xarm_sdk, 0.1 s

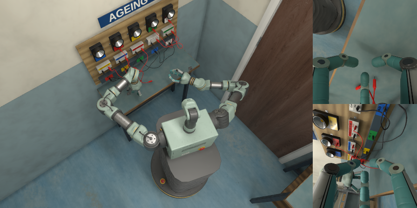R 541 -92 950, 71 70 0, -18 18 -97, 22, tips 0 -19 147, 17 9 147, -16 9 147. L 513 196 878, 0 1 -100, 26 97 1, 30, tips 0 23 132, 20 -11 132, -20 -11 132. Base. Camera -330 267 2298, 44 -11 -89, -32 -95 -3
right.set_servo_cartesian([541.2, -92.2, 949.9, -90.0, 14.9, -45.3])
right.set_gripper_position(135)
right.move_thumb(0.0, -19.3, 146.9)
right.move_index(17.1, 9.5, 147.1)
right.move_middle(-16.5, 9.1, 146.5)
left.set_servo_cartesian([513.3, 195.7, 878.0, 179.7, 0.0, 165.2])
left.set_gripper_position(178)
left.move_thumb(0.0, 23.2, 132.4)
left.move_index(19.7, -11.1, 132.3)
left.move_middle(-19.8, -11.4, 132.4)
base.move(0.0, 0.0, 0.0)

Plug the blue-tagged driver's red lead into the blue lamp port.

right.set_servo_cartesian([541.4, -92.8, 949.7, -90.0, 14.9, -45.3])
right.set_gripper_position(137)
right.move_thumb(0.0, -19.4, 146.9)
right.move_index(17.0, 9.5, 147.1)
right.move_middle(-16.1, 8.7, 146.9)
left.set_servo_cartesian([519.6, 130.2, 868.7, 179.6, 0.4, 186.7])
left.set_gripper_position(179)
left.move_thumb(0.0, 22.6, 132.1)
left.move_index(19.2, -10.9, 132.3)
left.move_middle(-20.3, -11.2, 132.6)
base.move(0.0, -0.1, 0.0)
